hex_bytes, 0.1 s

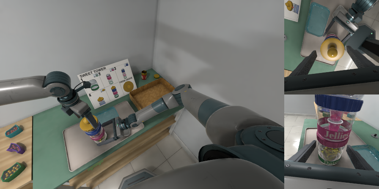R -281 732 273, -90 37 -24, -25 1 97, 108. L -284 519 271, 0 100 0, 87 0 -49, 108. Camera 1584, 0 76 66, 100 0 0

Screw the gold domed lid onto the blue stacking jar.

82C8046FC8008008002807E97FD6FF800800800284
